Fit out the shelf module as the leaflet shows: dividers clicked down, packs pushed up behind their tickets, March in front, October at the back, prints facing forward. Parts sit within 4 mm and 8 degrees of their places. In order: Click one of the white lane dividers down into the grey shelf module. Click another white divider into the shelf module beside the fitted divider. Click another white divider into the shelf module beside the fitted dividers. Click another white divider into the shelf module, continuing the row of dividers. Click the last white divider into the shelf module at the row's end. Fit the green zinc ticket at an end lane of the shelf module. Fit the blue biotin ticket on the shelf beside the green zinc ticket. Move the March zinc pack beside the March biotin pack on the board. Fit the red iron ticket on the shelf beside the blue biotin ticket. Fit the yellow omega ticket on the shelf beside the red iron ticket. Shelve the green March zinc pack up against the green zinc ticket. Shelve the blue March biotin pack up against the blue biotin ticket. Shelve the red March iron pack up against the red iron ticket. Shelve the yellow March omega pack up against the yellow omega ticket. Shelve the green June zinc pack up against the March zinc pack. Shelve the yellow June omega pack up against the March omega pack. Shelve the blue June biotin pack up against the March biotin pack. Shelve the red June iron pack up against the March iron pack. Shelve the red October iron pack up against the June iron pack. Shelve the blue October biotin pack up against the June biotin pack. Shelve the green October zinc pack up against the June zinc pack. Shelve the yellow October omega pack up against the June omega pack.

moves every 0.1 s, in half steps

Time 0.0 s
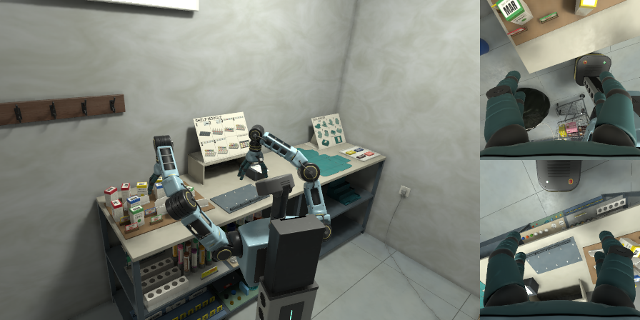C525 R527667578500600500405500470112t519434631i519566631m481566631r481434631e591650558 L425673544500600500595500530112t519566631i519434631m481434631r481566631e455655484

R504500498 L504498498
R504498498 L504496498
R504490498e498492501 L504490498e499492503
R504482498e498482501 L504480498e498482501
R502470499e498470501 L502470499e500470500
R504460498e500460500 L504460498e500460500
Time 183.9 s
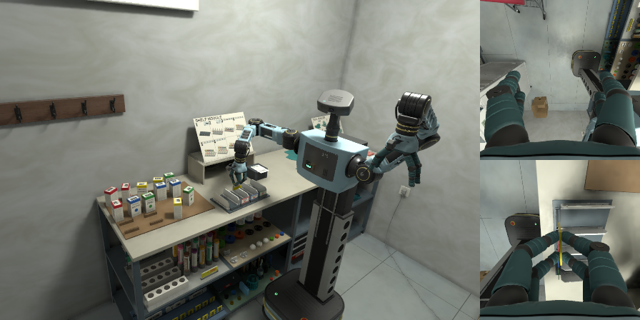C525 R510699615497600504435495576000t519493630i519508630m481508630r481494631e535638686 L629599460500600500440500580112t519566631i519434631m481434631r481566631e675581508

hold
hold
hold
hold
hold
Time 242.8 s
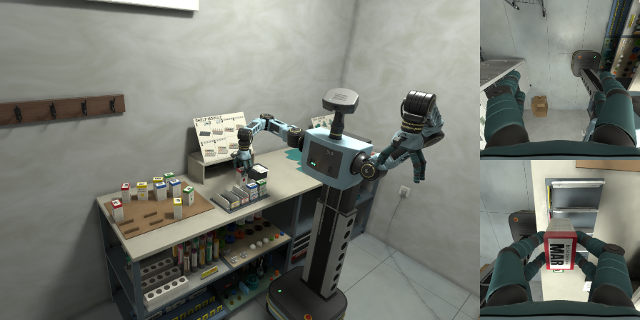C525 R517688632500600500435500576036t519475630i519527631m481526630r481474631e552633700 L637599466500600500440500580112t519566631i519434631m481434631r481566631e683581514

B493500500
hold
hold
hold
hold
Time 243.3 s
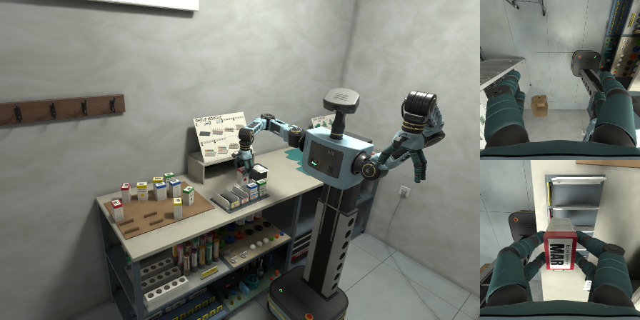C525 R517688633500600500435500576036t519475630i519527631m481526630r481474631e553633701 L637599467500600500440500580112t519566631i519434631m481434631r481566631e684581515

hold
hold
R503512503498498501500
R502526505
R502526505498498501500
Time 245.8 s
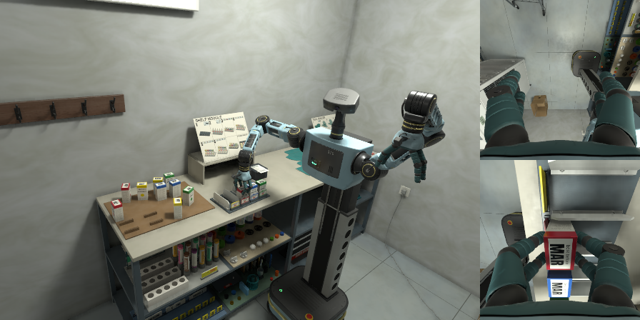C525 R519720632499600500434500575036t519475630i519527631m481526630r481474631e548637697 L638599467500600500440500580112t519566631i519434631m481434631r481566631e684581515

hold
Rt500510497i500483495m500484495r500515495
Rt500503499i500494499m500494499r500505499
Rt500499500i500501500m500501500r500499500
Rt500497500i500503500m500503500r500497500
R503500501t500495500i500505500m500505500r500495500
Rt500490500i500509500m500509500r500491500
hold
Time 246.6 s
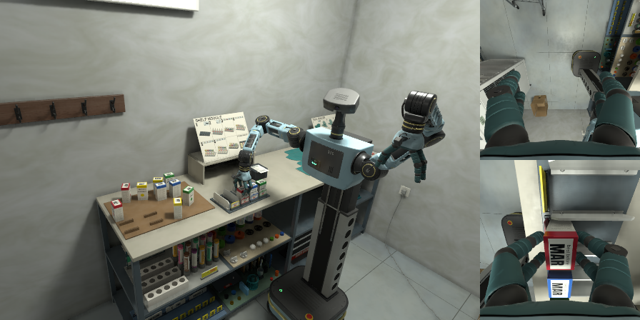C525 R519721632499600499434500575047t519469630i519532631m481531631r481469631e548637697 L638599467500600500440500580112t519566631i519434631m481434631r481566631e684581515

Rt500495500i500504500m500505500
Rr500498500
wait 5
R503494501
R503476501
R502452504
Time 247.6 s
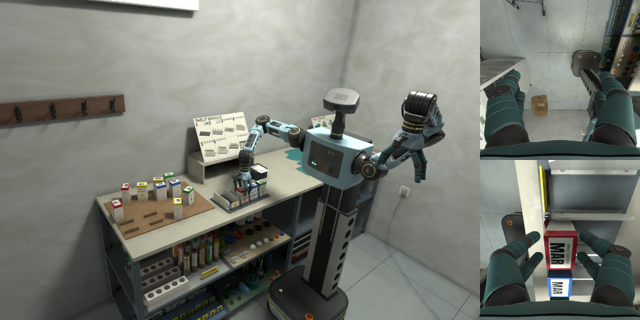C525 R519720632499600499434500575056t519464630i519536631m481536631r481464631e548636697 L638599467500600500440500580112t519566631i519434631m481434631r481566631e684581515

R495426518500502500500
R489414538500506500500
R473430578500514500500e559476535
R461458614499522498500e572476538
R451484640499526498500e575476536
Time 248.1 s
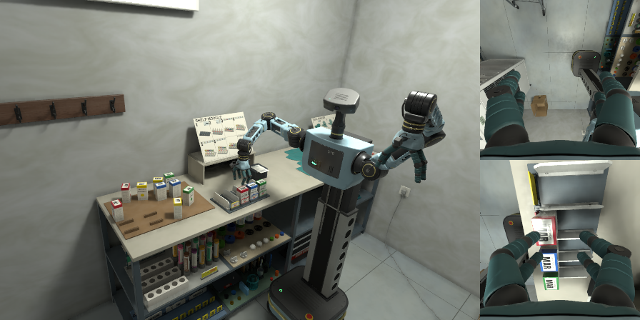C525 R515706641499600499439500579056t519464630i519536631m481536631r481464631e558632703 L638599467500600500440500580112t519566631i519434631m481434631r481566631e684581515

R448496653502528499500e568478529
R448498653502528499500e553486520
R449498646502526499500
R458498622502522499500
R470500595503518501500
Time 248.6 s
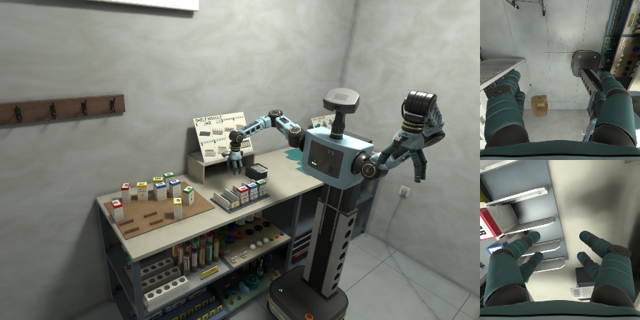C525 R504705671500600499454501589056t519464630i519536631m481536631r481464631e568628707 L638599467500600500440500580112t519566631i519434631m481434631r481566631e684581515

R483500556
R493498527
hold
hold
hold
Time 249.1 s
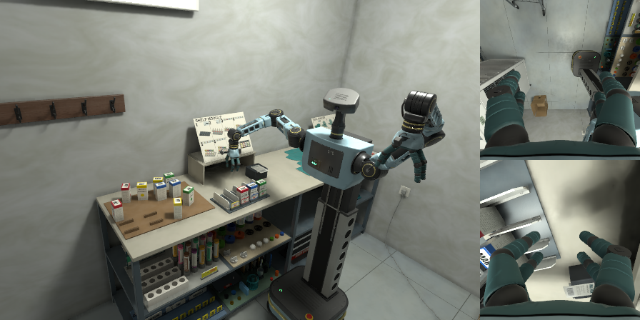C525 R502705678500600500459500591056t519464630i519536631m481536631r481464631e569628707 L638599467500600500440500580112t519566631i519434631m481434631r481566631e684581515

hold
B504500500
B510500500
B517500500
B524500500
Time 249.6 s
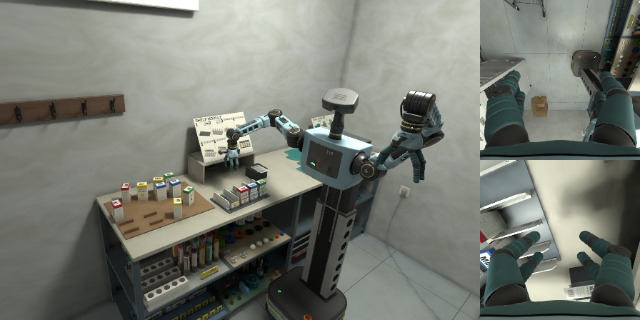C525 R499705676499600500459500591056t519464630i519536631m481536631r481464631e566628705 L635599465500600500440500580112t519566631i519434631m481434631r481566631e681581513

B531500501
B538501501
B544501501
B549500500
B553500500
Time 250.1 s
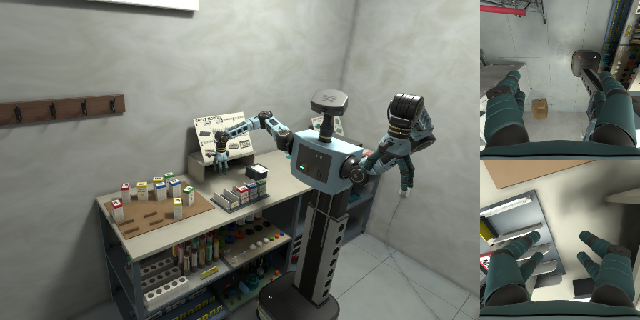C525 R481705661499600500458500591056t519464630i519536631m481536631r481464631e550628693 L617599451500600500439500580112t519566631i519434631m481434631r481566631e665581501

B557501501
B560501501
B563500501
B565500500
B566501501
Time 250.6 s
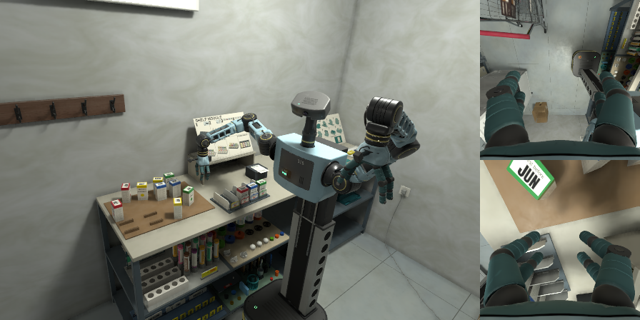C525 R455705641500600500458500591056t519464630i519536631m481536631r481464631e524628673 L591599431500600500439500579112t519566631i519434631m481434631r481566631e640581481

B565501501
B564501501
B562500500
B560500500
B557500501
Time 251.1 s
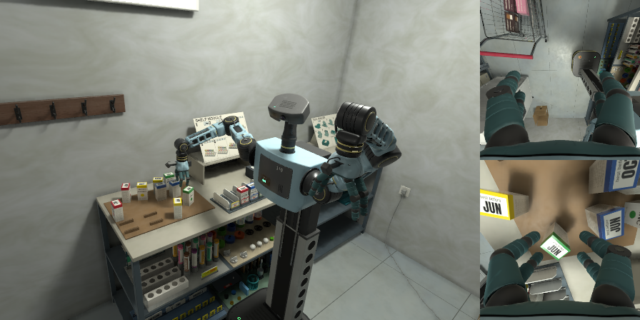C525 R429705621500600500458500591056t519464630i519536631m481536631r481464631e498628652 L566599411500600500439500579112t519566631i519434631m481434631r481566631e615581461

B553501501
B548501501
B542500500
R505498502 B536500500
B529500500
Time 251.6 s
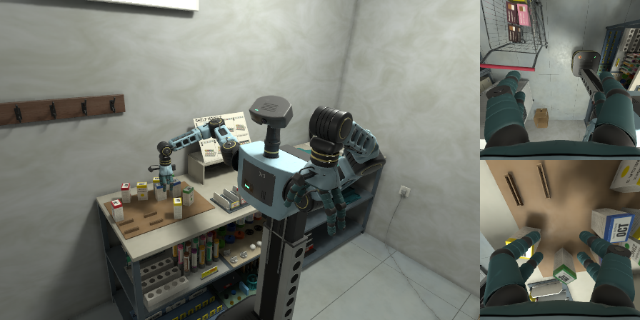C525 R411706606500600500458500591056t519464630i519536631m481536631r481464631e479628637 L548599396500600500439500579112t519566631i519434631m481434631r481566631e596581446

B523500501
B516500501
B509500500
hold
hold
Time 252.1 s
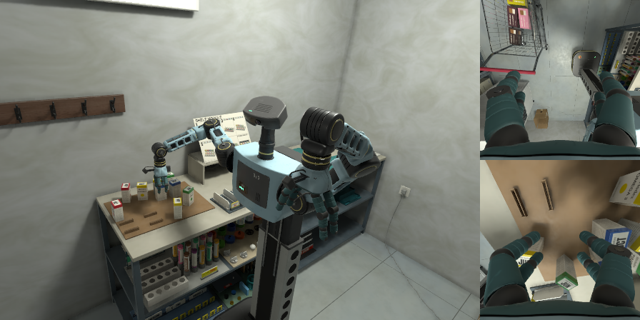C525 R406706603500600500458500591056t519464630i519536631m481536631r481464631e473628633 L544599393500600500439500579112t519566631i519434631m481434631r481566631e590581442

hold
hold
hold
R490500522500504500500m500499500
R483498549500510500500t500505501i500493500m500493500r500507500
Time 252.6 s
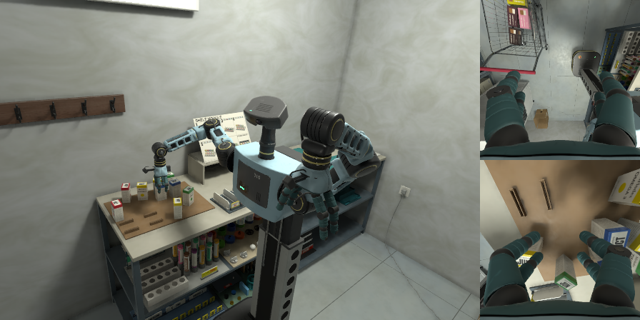C525 R405706604500600500459500591056t519464630i519536631m481536631r481464631e473628633 L544599393500600500439500579112t519566631i519434631m481434631r481566631e590581442

R468498591500518500500t500504500i500496500m500497500r500503500
R456498623500522500500t500506500i500491499m500491499r500509499
R446498645500526500500t500501500i500500501m500500501r500500501
R443498652501528502500i500501500e465518490
R442504653503530501500m500503501r500497501e451530483
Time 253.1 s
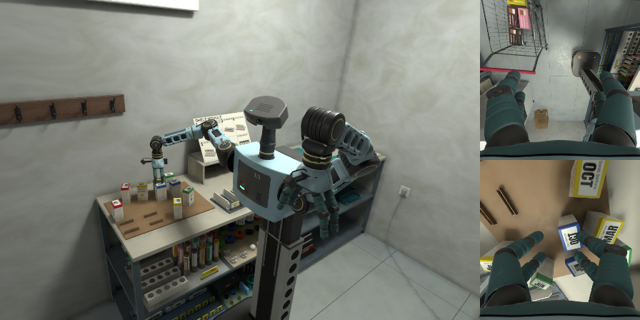C525 R395706630500600499474501597047t519468631i519531631m481532631r481468631e470629632 L544599393500600500439500579112t519566631i519434631m481434631r481566631e590581442

R446510645503528501500
R459524615503522501500
R473534578503514501500
R488528541
hold
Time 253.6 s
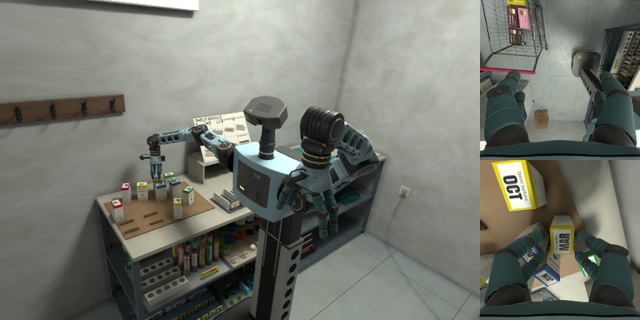C525 R388711649501600499486501599048t519468631i519532631m481532631r481468631e458635626 L544599393500600500439500579112t519566631i519434631m481434631r481566631e590581442

R501504506503502503500
hold
hold
hold
R502498499
hold
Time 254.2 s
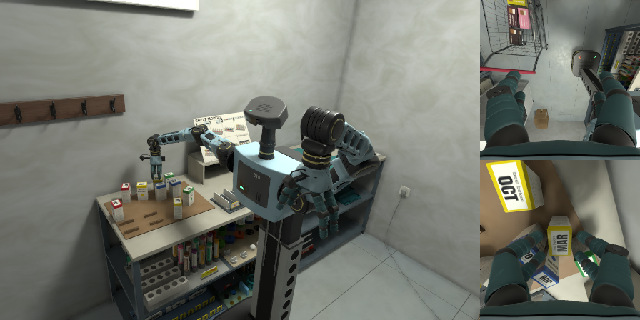C525 R388711649500600500487500599048t519468631i519532631m481532631r481468631e458635626 L544599393500600500439500579112t519566631i519434631m481434631r481566631e590581442

hold
hold
hold
R504496498
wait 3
R502514499
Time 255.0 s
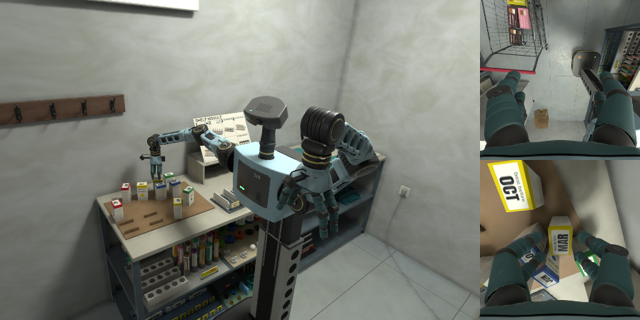C525 R388711649500600500487500599048t519468631i519532631m481532631r481468631e459635626 L544599393500600500439500579112t519566631i519434631m481434631r481566631e590581442

R502528499500498500500
R502538499
R503538501
R503528501
hold
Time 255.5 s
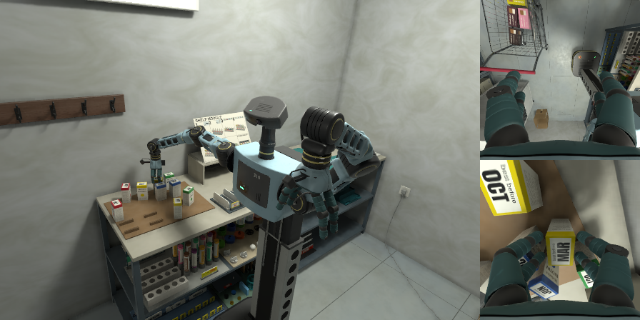C525 R388718649500600500486500599048t519468631i519532631m481532631r481468631e456637625 L544599393500600500439500579112t519566631i519434631m481434631r481566631e590581442

hold
hold
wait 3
Rt500505500i500495500m500495500r500505500
hold
Ri500495500m500495500r500505500
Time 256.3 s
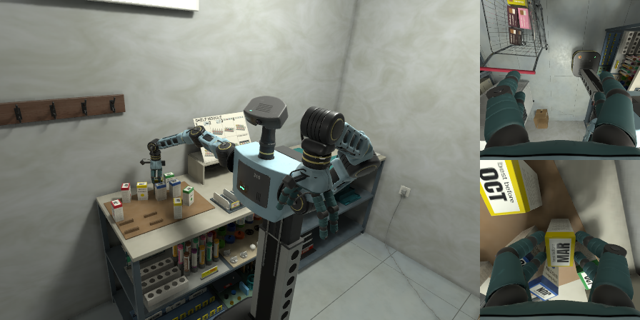C525 R388718649500600500486500599041t519472631i519529631m481529631r481471631e456637625 L544599393500600500439500579112t519566631i519434631m481434631r481566631e590581442

Rt500505500i500495500m500494500r500506500
Rt500501500i500499500m500498499r500502499
Rt500506499i500491498m500490498r500510498
Rt500511497i500482495m500481494r500518494
Rt500515495i500476492m500476492r500524492
R502488499
R502470499
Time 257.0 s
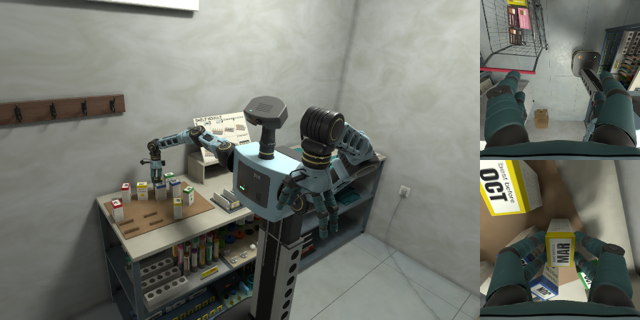C525 R388718649500600500486500599036t519475630i519526631m481526631r481475631e456637625 L544599393500600500439500579112t519566631i519434631m481434631r481566631e590581442

R504438498
R504404500
R506374495500504500500
R509354485500512500500
R521362458500534500500e543476522
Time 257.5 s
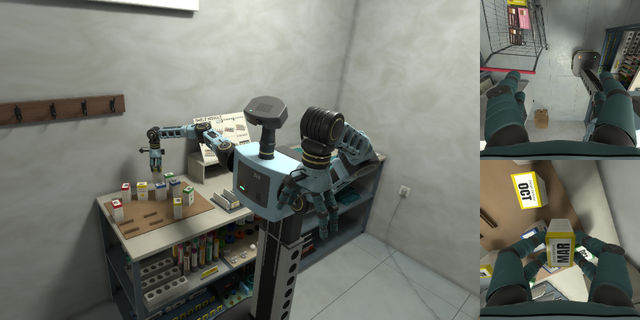C525 R388696647500600500490500599035t519475630i519526631m481526631r481475631e462632628 L544599393500600500439500579112t519566631i519434631m481434631r481566631e590581442

R535392421500566500500e555480526
R548432387499594498500
R556466365499610498500
R560486355497618499500
R563496351497620499500
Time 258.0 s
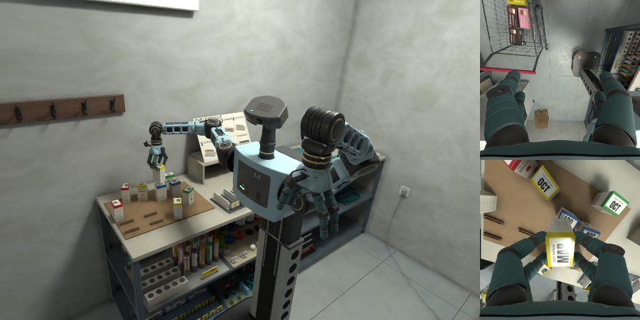C525 R397685624499600501554500584035t519475630i519526631m481526631r481475631e473628633 L544599393500600500439500579112t519566631i519434631m481434631r481566631e590581442

R562498350497622499500e525492506
R562498350497622499500
R562500350497622497500
R562500350497620497500
R562500350497620497500
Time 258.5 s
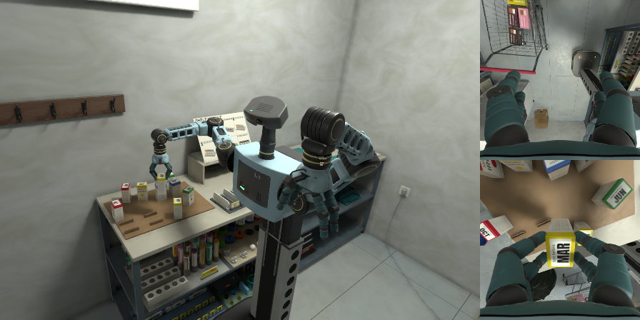C525 R409685594499600501599501515035t519475630i519526631m481526631r481475631e475626633 L544599393500600500439500579112t519566631i519434631m481434631r481566631e590581442

R562500350497620499500e457508487
R563500351497620499500e443516480
R562500354497618499500e431522474
R554500371497606499500e430522472
R546500396497586499500e436524470
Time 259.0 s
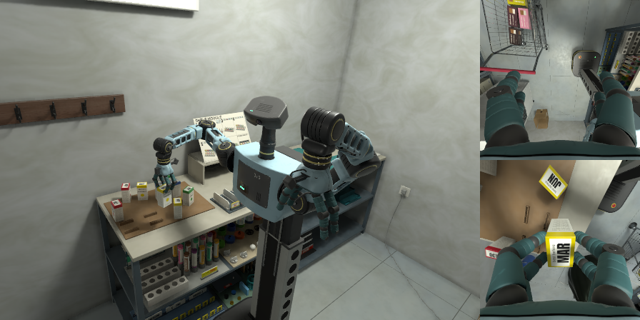C525 R420685565499600501579501439035t519475630i519526631m481526631r481475631e464628629 L544599393500600500439500579112t519566631i519434631m481434631r481566631e590581442

R532500429497560499500
hold
R511498484497514499500
R505498496
hold
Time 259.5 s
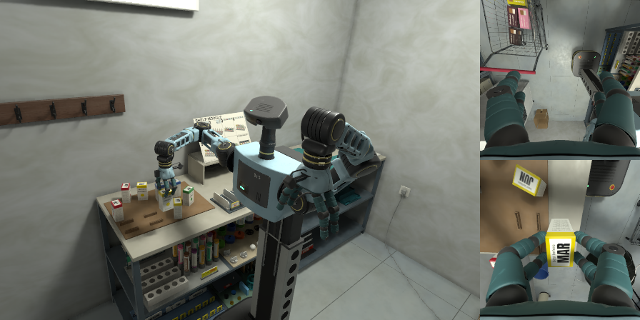C525 R424685558500600500566500424035t519475630i519526631m481526631r481475631e458631626 L544599393500600500439500579112t519566631i519434631m481434631r481566631e590581442

hold
hold
hold
R503500501
R501500502
hold
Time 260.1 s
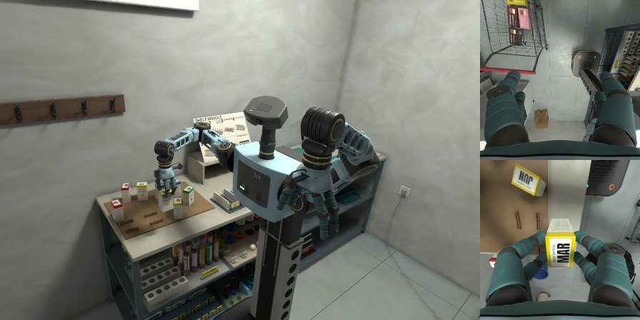C525 R423685558500600500566500425035t519475630i519526631m481526631r481475631e458631626 L544599393500600500439500579112t519566631i519434631m481434631r481566631e590581442

R501500502
hold
hold
B498500500
B491500500
B482500500
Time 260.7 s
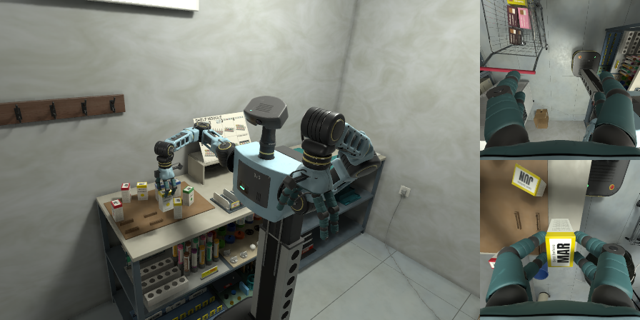C525 R424685558500600500566500425035t519475630i519526631m481526631r481475631e460631627 L544599393500600500439500579112t519566631i519434631m481434631r481566631e591581443

B471500500
B462500500
B453499500
B447499499
B440500499
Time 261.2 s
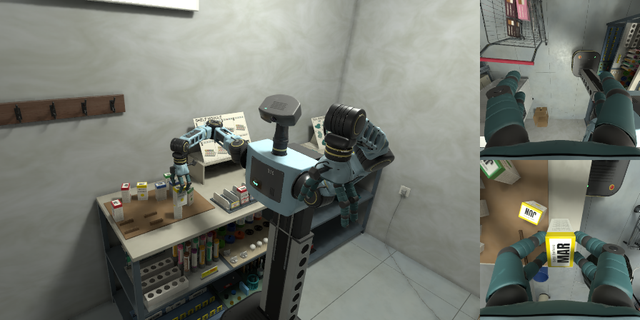C525 R441685572500600500566500425035t519475630i519526631m481526631r481475631e476631640 L562599407500600500439500579112t519566631i519434631m481434631r481566631e608581456

B435500499
B432499500
B430499500
B429500500
B430500499
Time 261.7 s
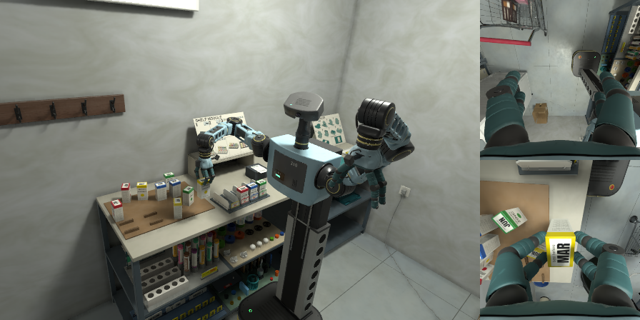C525 R469685594500600500565500424035t519475630i519526631m481526631r481475631e504631662 L589599429500600500439500579112t519566631i519434631m481434631r481566631e635581477

B433499499
B437499500
B442499500
B449500500
B456500500
